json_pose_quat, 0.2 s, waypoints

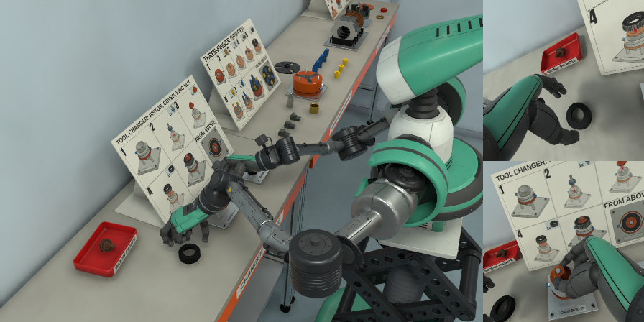R 521 170 98, 33 71 -62, 91 -41 1, 11, tips 15 28 124, 15 64 125, 7 45 62, -10 43 56, -22 41 51. L 514 356 65, 0 0 -100, -87 -50 0, 72, tips 15 -3 124, 23 -90 126, 7 -90 125, -10 -40 66, -21 -39 60. Base. Camera 16 1073 966, 35 -72 -60, -90 -43 0
{"right": {"position": [0.521, 0.170, 0.098], "rotation": [0.235, -0.755, -0.489, -0.368], "gripper": 0.011, "thumb": [0.015, 0.028, 0.124], "index": [0.015, 0.064, 0.125], "middle": [0.007, 0.045, 0.062], "ring": [-0.010, 0.043, 0.056], "little": [-0.022, 0.041, 0.051]}, "left": {"position": [0.514, 0.356, 0.065], "rotation": [0.001, -0.865, 0.502, -0.002], "gripper": 0.072, "thumb": [0.015, -0.003, 0.124], "index": [0.023, -0.090, 0.126], "middle": [0.007, -0.090, 0.125], "ring": [-0.010, -0.040, 0.066], "little": [-0.021, -0.039, 0.060]}, "base": [0.000, 0.000, 0.000]}

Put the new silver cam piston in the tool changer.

{"right": {"position": [0.521, 0.170, 0.097], "gripper": 0.014, "thumb": [0.015, 0.027, 0.124], "index": [0.015, 0.066, 0.125], "little": [-0.021, 0.041, 0.051]}, "left": {"position": [0.514, 0.357, 0.035], "rotation": [0.001, -0.865, 0.502, -0.003], "thumb": [0.015, -0.003, 0.125]}}
